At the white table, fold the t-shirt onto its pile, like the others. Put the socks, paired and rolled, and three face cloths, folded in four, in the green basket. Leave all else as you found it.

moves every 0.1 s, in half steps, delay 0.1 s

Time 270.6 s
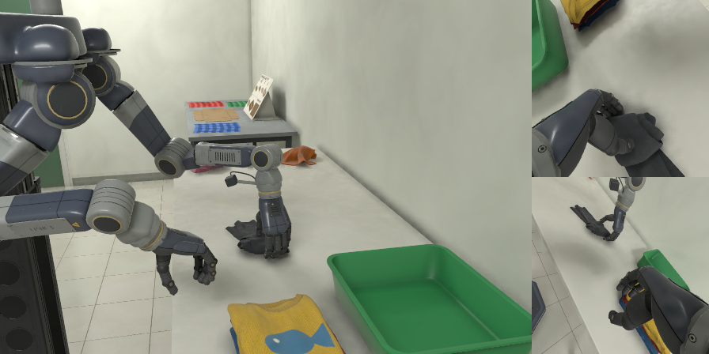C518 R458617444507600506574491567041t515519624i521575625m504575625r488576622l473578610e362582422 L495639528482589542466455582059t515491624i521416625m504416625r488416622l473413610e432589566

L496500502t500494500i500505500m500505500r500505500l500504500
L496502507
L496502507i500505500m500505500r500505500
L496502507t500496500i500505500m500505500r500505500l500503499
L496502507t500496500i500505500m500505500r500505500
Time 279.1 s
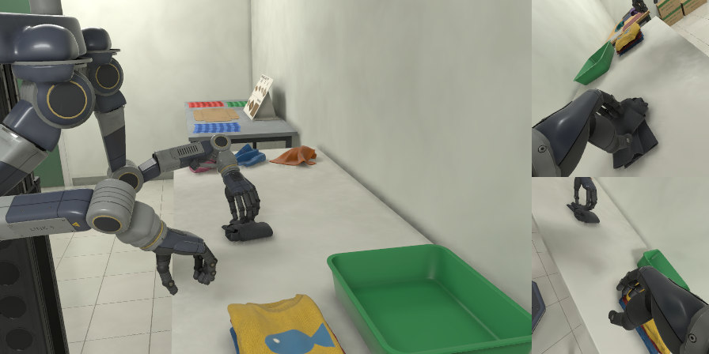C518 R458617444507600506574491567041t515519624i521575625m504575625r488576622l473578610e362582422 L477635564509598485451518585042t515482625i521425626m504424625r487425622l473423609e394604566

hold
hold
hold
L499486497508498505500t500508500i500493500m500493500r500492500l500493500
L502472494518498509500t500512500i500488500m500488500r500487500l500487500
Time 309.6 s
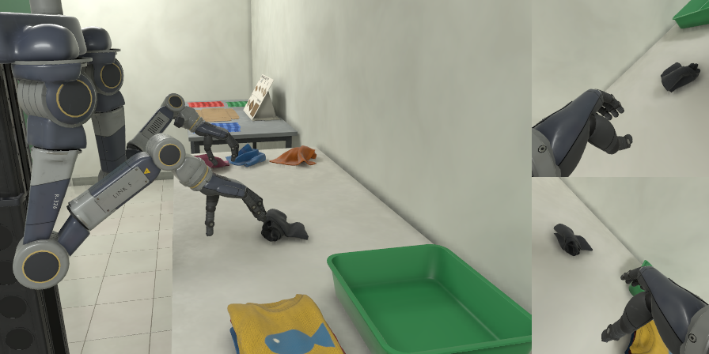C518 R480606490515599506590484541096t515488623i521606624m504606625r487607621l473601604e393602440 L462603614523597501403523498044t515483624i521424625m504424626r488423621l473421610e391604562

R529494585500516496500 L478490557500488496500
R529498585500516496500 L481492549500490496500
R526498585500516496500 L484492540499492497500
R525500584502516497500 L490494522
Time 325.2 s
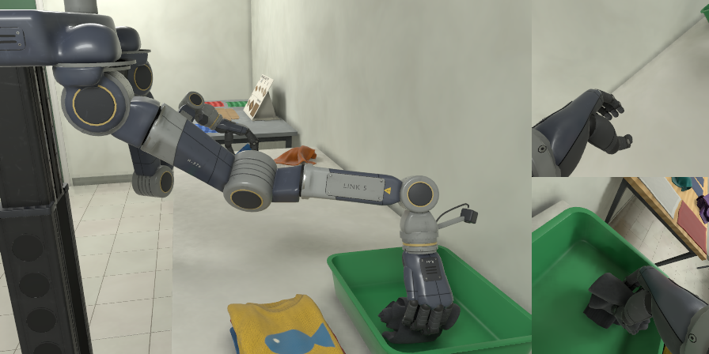C518 R570631430494595530517531406014t514530625i521559626m504560626r487554621l472555609e490570454 L480601614526597503404526489044t515483624i521424625m504424626r488423621l473421610e417603556

R501516472488500497500
R501516472488500497500
R500514478485500498500
R500514486483500496500
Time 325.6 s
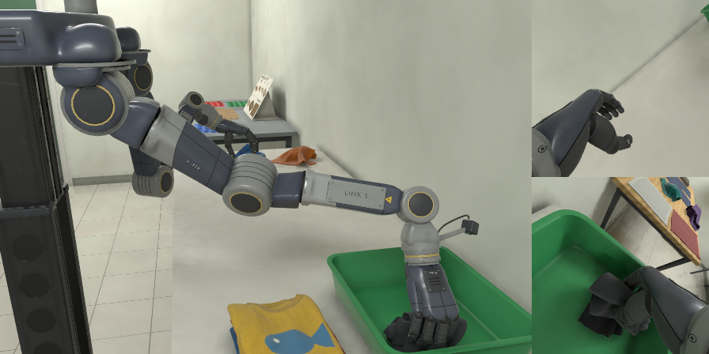C518 R571635424496598521517522404014t514530625i521559626m504560626r487554621l472555609e489571452 L480601614526597503404526489044t515483624i521424625m504424626r488423621l473421610e417603556

R499516490483500496500
R499514490483500496500
R498508492
hold
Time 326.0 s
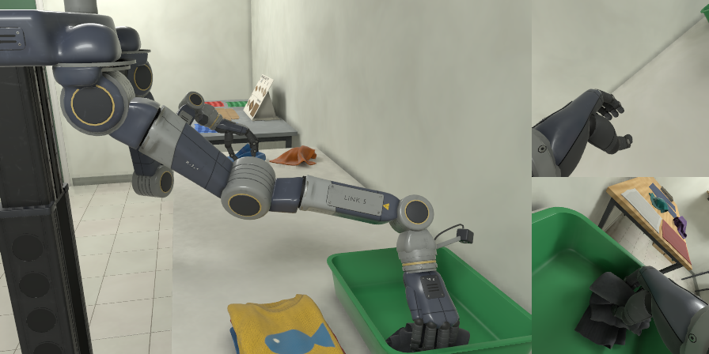C518 R571638420498600508518508402014t514530625i521559626m504560626r487554621l472555609e489573451 L480601614526597503404526489044t515483624i521424625m504424626r488423621l473421610e417603556

hold
hold
R497498505488502497500
R495498511473502494500
R495498516468500494500
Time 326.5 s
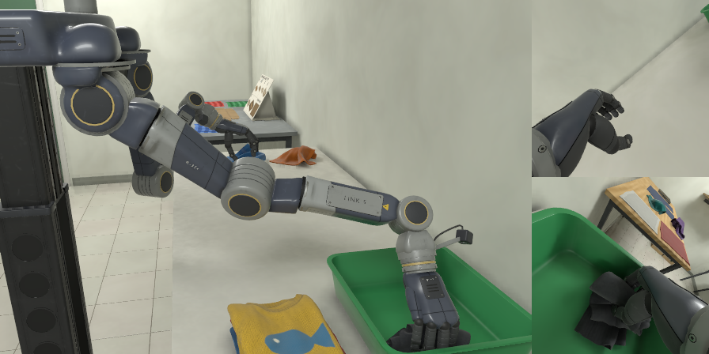C518 R571638420499600506517506402014t514530625i521559626m504560626r487554621l472555609e488573451 L480601614526597503404526489044t515483624i521424625m504424626r488423621l473421610e417603556

R494498513470500495500
R494500513470500495500
R495500511473500494500
R496500507483500496500
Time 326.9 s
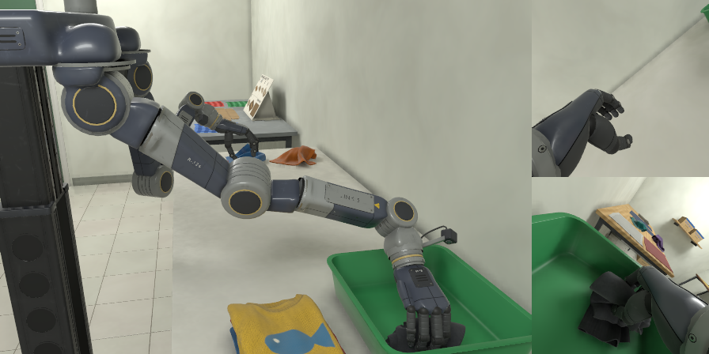C518 R571638423503598480517480404014t515531625i521560626m504560626r487554621l472555609e488573454 L480601614526597503404526489044t515483624i521424625m504424626r488423621l473421610e417603556

hold
hold
hold
hold
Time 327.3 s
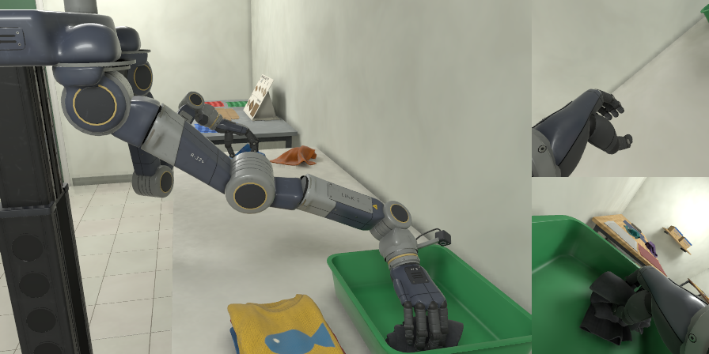C518 R571638423505596472516472405013t515532624i521560626m504560626r487554622l472555609e489571454 L480601614526597503404526489044t515483624i521424625m504424626r488423621l473421610e417603556

R494498501503500499500t500497500i500503500m500504500r500505501l499506502
R495498504t500484501i500517501m500517501r500519502l499519503
R495500504502500501500t500474500i499525500m500525500r500531501l500532499
R496498502502500501500t500474500i499525499m500519500r501524500l501527497
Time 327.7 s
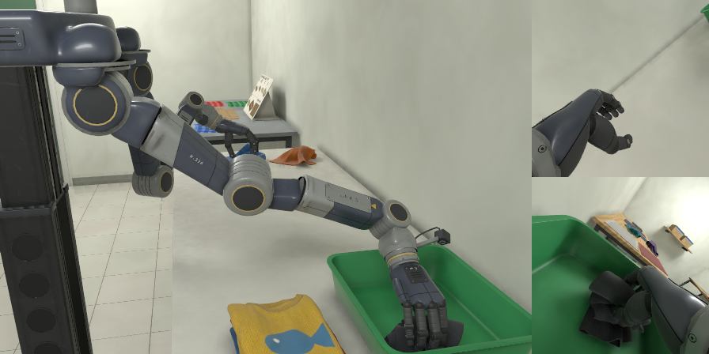C518 R571638424505596474516473405031t515525625i521570627m504571627r487567623l471569612e488572455 L480601614526597503404526489044t515483624i521424625m504424626r488423621l473421610e417603556

R494500501t501477498i500515498m500515498r501513499l501514497
R493502503503500499500t501482498m500508499r500509498l502505499
R493504503504500500500t501485498l501503499
R493504503m500501500r500504499
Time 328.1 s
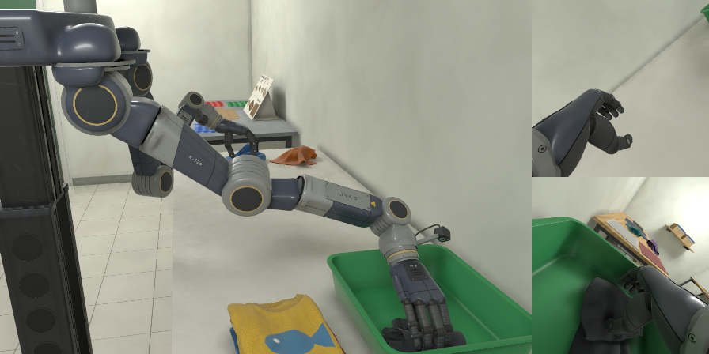C518 R571637425505597476516475404073t515502624i521590625m504590625r487589622l472590609e488573455 L480601614526597503404526489044t515483624i521424625m504424626r488423621l473421610e417603556

R495504504l500502499
R495504504502500501500
R493502503t500498500l500501500
R492502505502500501500t500499500
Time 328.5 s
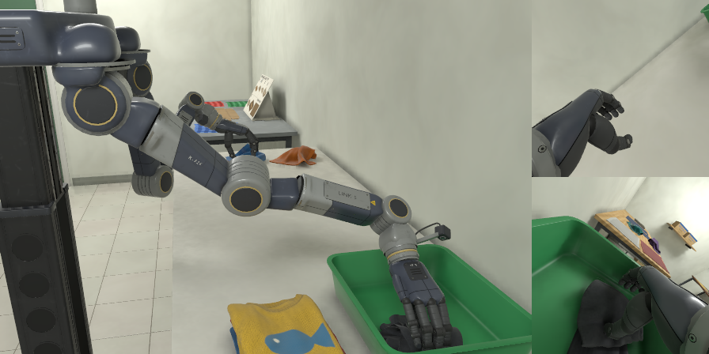C518 R570637426505597478516477404079t515497623i521590625m504591625r487591621l473592608e487573455 L480601614526597503404526489044t515483624i521424625m504424626r488423621l473421610e417603556

Rt500501500
R493502503t500501500
R493502503502500501500t500501500
R495502504t499501500
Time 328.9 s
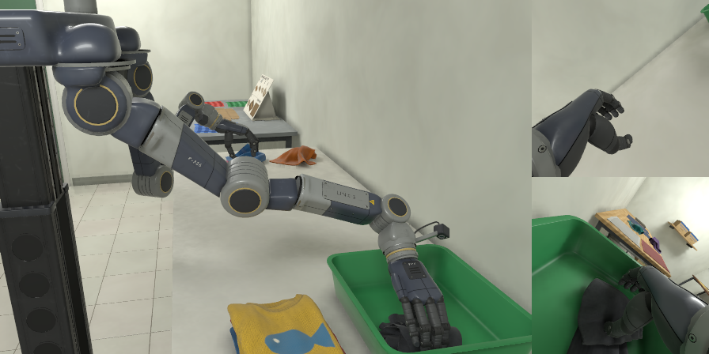C518 R570637427504598479516478404076t516500624i521590625m504591625r487591621l473593608e487574456 L480601614526597503404526489044t515483624i521424625m504424626r488423621l473421610e417603556

R496500502502500501500t499501500
R494500501
hold
Rt499500500
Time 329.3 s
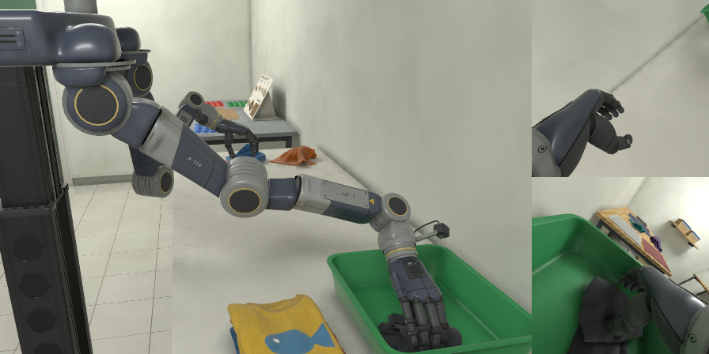C518 R570637428504598480516480403073t515503624i521590625m504591625r487591621l473593608e487574456 L480601614526597503404526489044t515483624i521424625m504424626r488423621l473421610e417603556

Rt499500501
hold
R497490498500500500500
R497480501504500500500
R496474502
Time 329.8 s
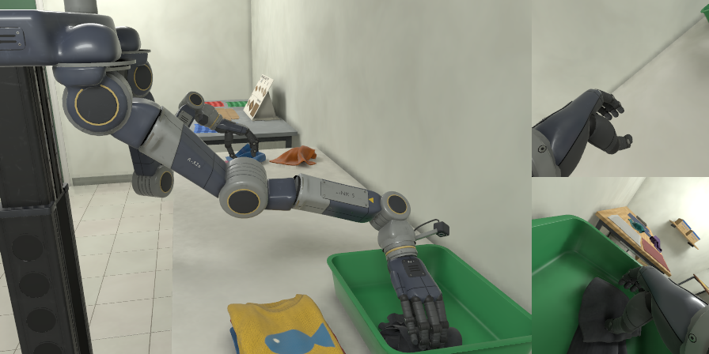C518 R569636428503598481516481403072t515503625i521590625m504591625r487591621l473593608e486574457 L480601614526597503404526489044t515483624i521424625m504424626r488423621l473421610e417603556

R497470501504498500500
R496472502506500502500
R496472502506500502500e499494513
R495462508506496502500
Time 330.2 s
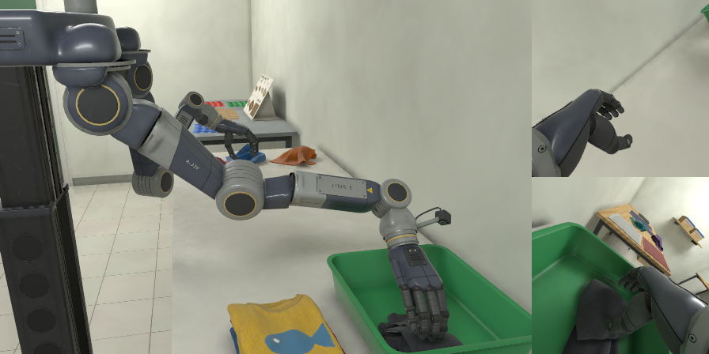C518 R569630429503599485517485403073t515503625i521590625m504591625r487591621l473593608e484576458 L480601614526597503404526489044t515483624i521424625m504424626r488423621l473421610e417603556

R491450513511492502500
R488444516512490503500
R486442517512490503500
R488444519511490502500
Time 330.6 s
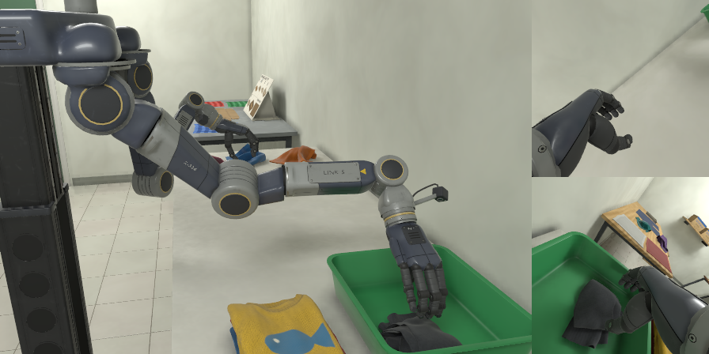C518 R568619433502600493523493403073t515503625i521590625m504591625r487591621l473593608e481577463 L480601614526597503404526489044t515483624i521424625m504424626r488423621l473421610e417603556

R489444517511490502500
R492462512508492503500
hold
hold
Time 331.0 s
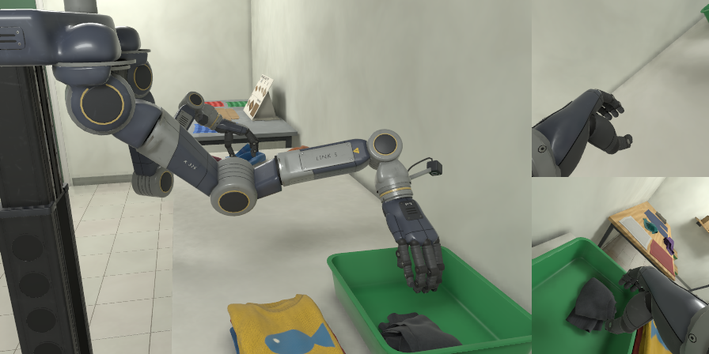C518 R566610436500600500529500404073t515503625i521590625m504591625r487591621l473593608e481577465 L480601614526597503404526489044t515483624i521424625m504424626r488423621l473421610e417603556

hold
hold
hold
R489490510500494500500t500505500i500492500m500493500r500493500l500494501 L497498493i500501500m500501499r500504500l500504500
R481482519500486500500t500510500i500487500m500488500r500488500l500488501 L497498486500502500500t501492499i500503500m500503499
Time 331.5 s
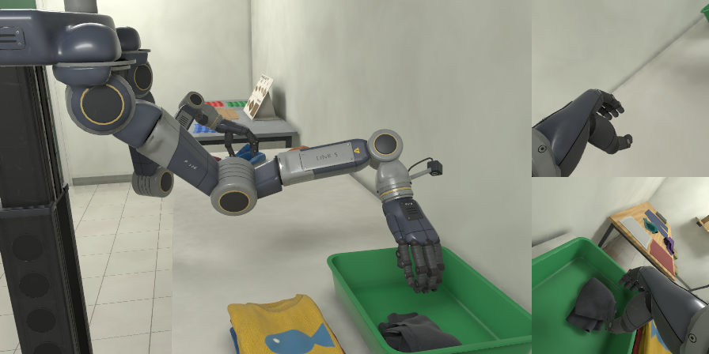C518 R566610437500600500530500405072t515503625i521590625m504591625r487591621l473592608e481577465 L480601614526597503404526489044t515483624i521424625m504424626r488424621l473421610e417603556

R475478524498480499500t500510500i500487500m500488500r500488500l500487501 L496498481501504503500t500497500m500503500r500503500l500501500
R473476528499480497500t500509500i500489500m500488500r500489500l500490500 L494498480501504503500t500493499i500503500m500502500l500501500
R468476532501478498500t500509500i500495500m500495500r500495500l500496500 L494498480501504503500t501485497i500508499m500505499
R464478534500476500500t500504500i499500500m500499500r500496500l500497500 L495498478t500497500i500501500m500501500
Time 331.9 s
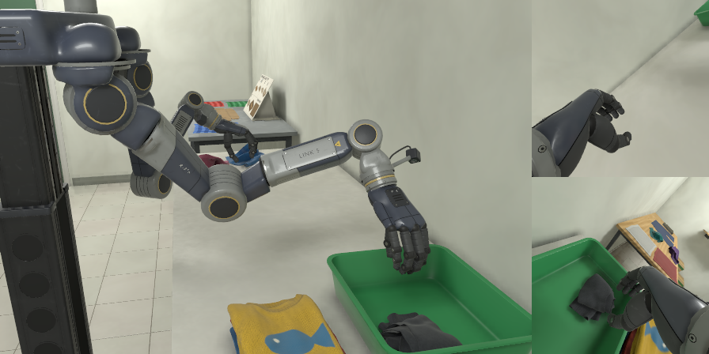C518 R561606442501600499541499409048t515513625i521576625m504577625r487577622l473578609e475581468 L479601611525597503404525491036t515478624i521427625m504427625r488427621l473424610e416603554

R460480536498474499500t501505499i500496500m500498500 L496498476499504502500t500505501
R456480539500472500500t500502500i500499500 L496498473501504503500
R454482539500470500500t501508499i500496500 L496496473501504503500
R451482540499470497500t501518496i500492498m500495498 L494496472500504504500
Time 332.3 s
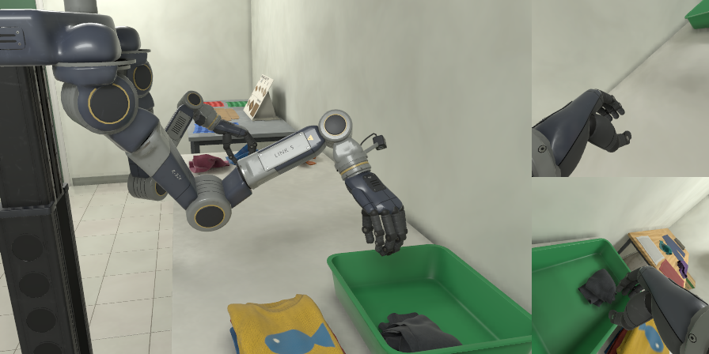C518 R552600452502600499561498421037t515520624i521572625m504573625r488573622l473575609e466587469 L478601605522597503403523494034t515477624i521428625m504428625r488427621l472425610e415604552

R448484540501468498500t499500500i500501500m499500500 L494498472500506504500
R445486541500468500500t499494501m500501501 L495498471499506502500
R443488542498466499500m500502501 L495498471499506502500
R442490543500466500500 L493498470501506503500
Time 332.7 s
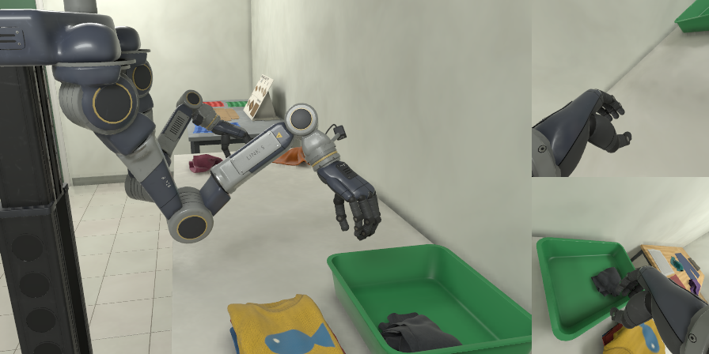C518 R540597461504600499579497439033t515523624i521572625m504572625r488573622l473575609e456593468 L477601599520598501402520498035t515478624i521428625m504428625r488427621l472425610e414604550

R440492545500466500500 L494498468500504504500
R439492544501466498500 L494496468500504504500
R438494541501466498500 L493496470501506503500
R440496542498466499500 L493498470501506503500
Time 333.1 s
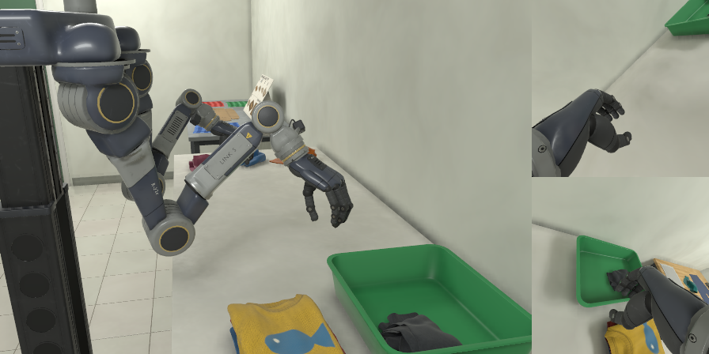C518 R527595472505600500592495462036t515521624i521572625m504572625r488573622l473575609e447598464 L476600593517598501402517502035t515478624i521428625m504428625r488427621l472425610e413604547

R440498542498466499500 L493498470500504504500
R438500541500466500500 L495498471500504504500
R439502540500466500500 L495498471501506503500
R441502541501466498500 L493498470501506503500
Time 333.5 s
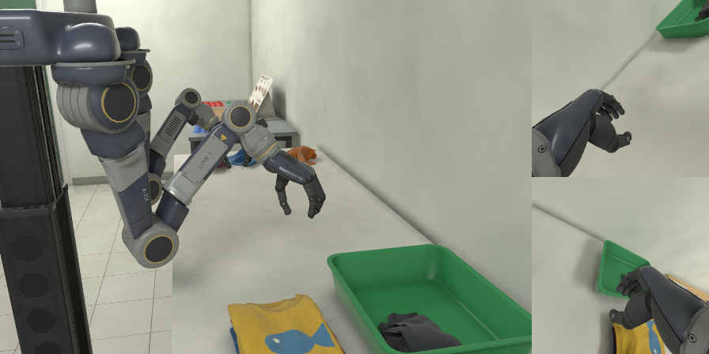C518 R514595481506600500599494487036t515521624i521572625m504572625r488573622l473575609e439602458 L475600586514599500401514505035t515478624i521428625m504428625r488427621l472425610e411604545

R442502539501468498500 L495498471501504503500
R443504537500470500500 L496498473499504502500
R447506535500470500500 L496498473499506502500
R450506534500472500500 L496498473500504504500
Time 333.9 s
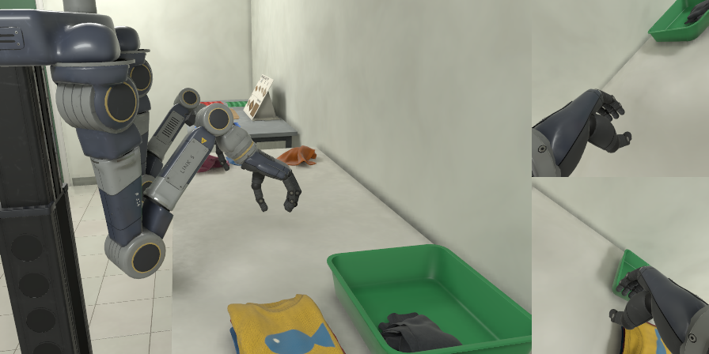C518 R501596490507600502599493512036t515521624i521572625m504572625r488573622l473575609e433604451 L474600580513599500401513509035t515478624i521428625m504428625r488427621l472425610e409604542

R452506531500474500500 L494498475500504504500
R456508529501474498500 L493498477
R460508526499476497500 L494498480499504502500
R461508525498478499500 L496498481501504503500
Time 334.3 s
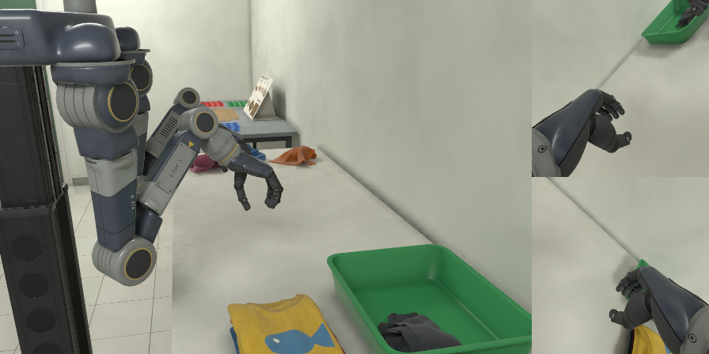C518 R491598498508600503594492532036t515521624i521572625m504572625r488573622l473575609e429604445 L473600575510599499401510512035t515478624i521428625m504428625r488427621l472425610e408604540

R466508523500482500500 L496498483
R471506519500484500500 L497498486500502500500
R482504510500490500500 L498498492
hold
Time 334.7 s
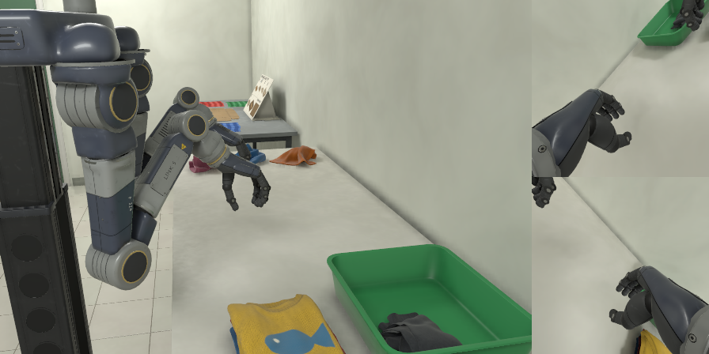C518 R484600502508600503589492545036t515521624i521572625m504572625r488573622l473575609e428604441 L472600572509600499401509514035t515478624i521428625m504428625r488427621l472425610e407604539

hold
hold
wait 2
B500503500
B500507500
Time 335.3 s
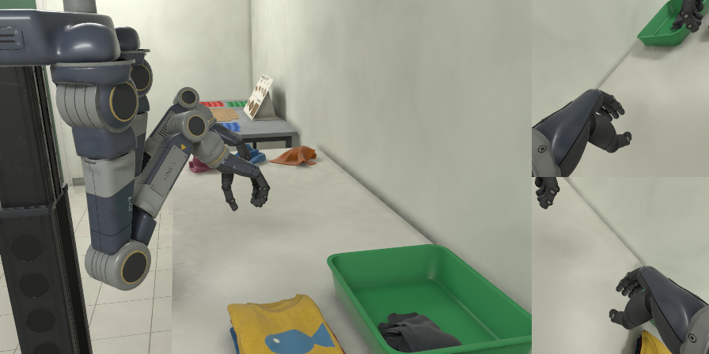C518 R484600503508600504589492545036t515521624i521572625m504572625r488573622l473575609e428604441 L472600572509600499401509514035t515478624i521428625m504428625r488427621l472425610e407604539

B500513500
B500518500
B500523500
B500528500
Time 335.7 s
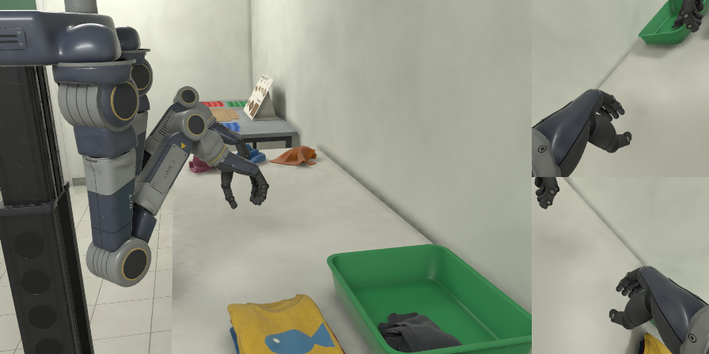C518 R484600507508600504589491545036t515521624i521572625m504572625r488573622l473575609e427604446 L472600576509600499401509514035t515478624i521428625m504428625r488427621l472425610e406604544

L497500501 B500533500
B500538500
B500542500
B500546500
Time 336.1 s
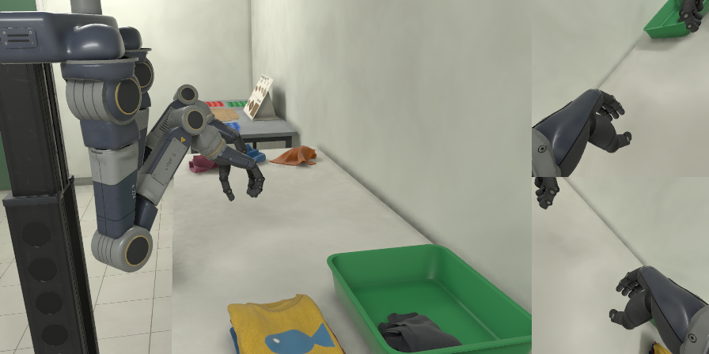C518 R481600521508600504589491545036t515521624i521572625m504572625r488573622l473575609e424604460 L469600591509600499401509514035t515478624i521428625m504428625r488427621l472425610e403604558

B500549500
B500553500
B500556500
B500559499
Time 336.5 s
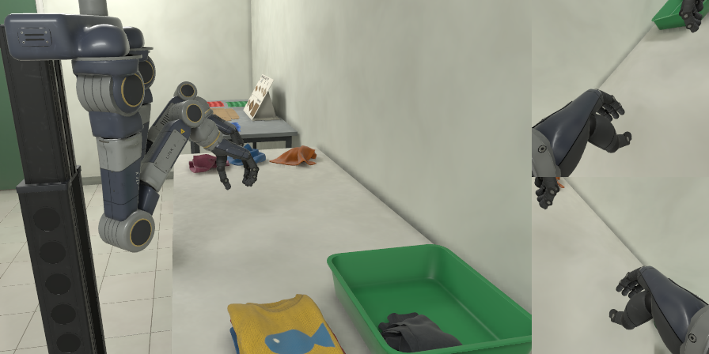C518 R478600540508600504589492545036t515521624i521572625m504572625r488573622l473575609e420604481 L466600609509600499401509514035t515478624i521428625m504428625r488427621l472425610e399604580

B500561499
B500564500
B500566500
B500567500
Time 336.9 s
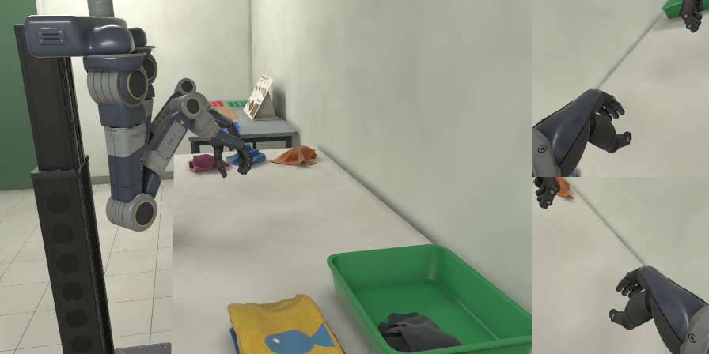C518 R473600566508600504589492545036t515521624i521572625m504572625r488573622l473575609e416604508 L461600636509600499401509514035t515478624i521428625m504428625r488427621l472425610e395604607

B500567500
B500568500
B500569500
B500568500
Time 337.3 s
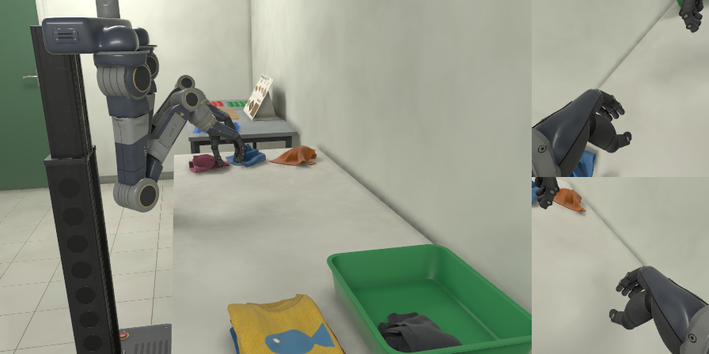C518 R467600600508600504589492545036t515521624i521572625m504572625r488573622l473575609e410604538 L455600669509600499401509514035t515478624i521428625m504428625r488427621l472425610e389604637

B500567500
B500567500
B500566500
B500563500
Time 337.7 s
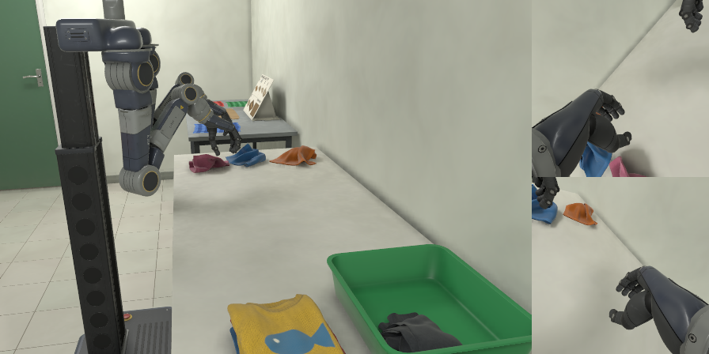C518 R462600626508600504589492545036t515521624i521572625m504572625r488573622l473575609e405604568 L450600696509600499401509514035t515478624i521428625m504428625r488427621l472425610e384604666

B500561500
B500559500
B500556500
B500552500
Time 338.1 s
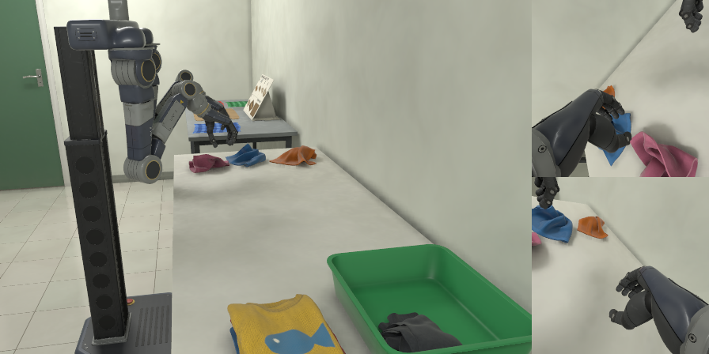C518 R457600657508600504589492545036t515521624i521572625m504572625r488573622l473575609e400604595 L445600727509600499401509514035t515478624i521428625m504428625r488427621l472425610e379604694

B500548500
B500545499
B500541499
B500536500
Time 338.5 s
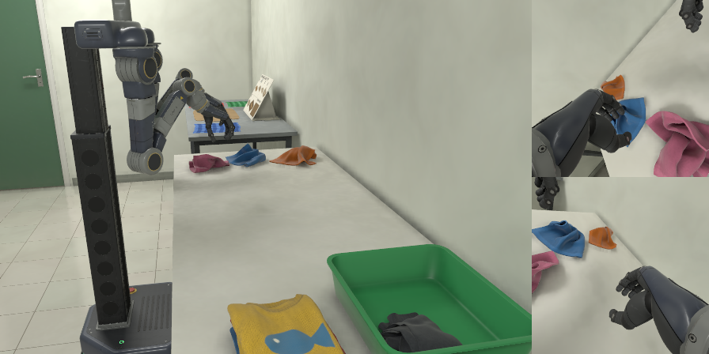C518 R454600677508600503589492545036t515521624i521572625m504572625r488573622l473575609e396604617 L442600746509600499401509514035t515478624i521428625m504428625r488427621l472425610e375604715

B500532501
B500527500
B500522500
B500517500
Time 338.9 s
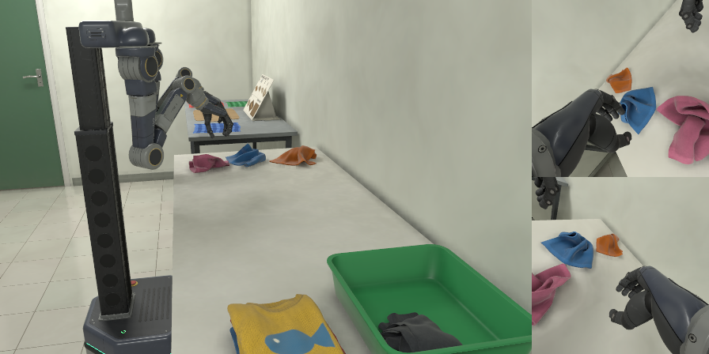C518 R451600694508600503589492545036t515521624i521572625m504572625r488573622l473575609e394604631 L439600763509600499401509514035t515478624i521428625m504428625r488427621l472425610e373604730

B500512500
B500507500
hold
hold
